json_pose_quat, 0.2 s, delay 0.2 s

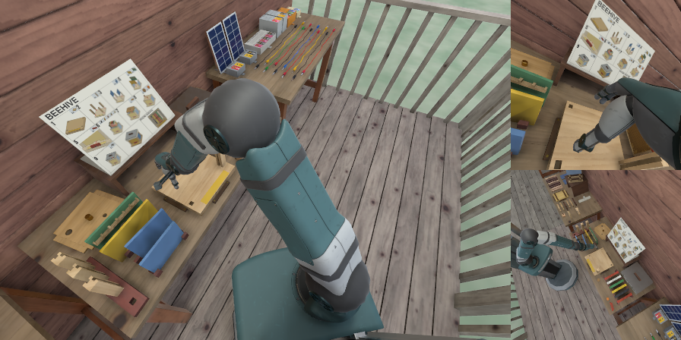R 491 400 206, 3 18 -98, 84 52 12, 90, tips 15 -6 124, 22 99 126, 4 99 125. Base. Head -9 55. Camera 11 162 870, 56 -9 -82, -16 -99 0
{"arm": {"position": [0.491, 0.400, 0.206], "rotation": [0.031, -0.481, -0.872, -0.087], "gripper": 0.090, "thumb": [0.015, -0.006, 0.124], "index": [0.022, 0.099, 0.126], "middle": [0.004, 0.099, 0.125]}, "base": [0.000, 0.000, 0.000], "head": [-0.158, 0.965]}

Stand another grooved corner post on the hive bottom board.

{"arm": {"position": [0.419, 0.473, 0.212], "rotation": [0.073, -0.437, -0.893, -0.073], "index": [0.022, 0.099, 0.125], "middle": [0.004, 0.099, 0.126]}}
